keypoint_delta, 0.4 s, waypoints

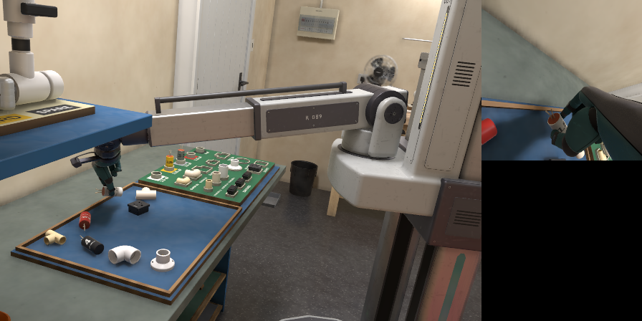R -324 466 1093, 24 96 16, -55 0 84, 4, tips 15 30 122, 16 67 123, 6 32 76, -8 29 69, -17 30 59. Base. Camera 1337, 3 30 95, 99 -11 0

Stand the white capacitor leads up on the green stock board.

R538487550454509481452509467t501511497i501488498m500499495r500500494l500501498 B500500500
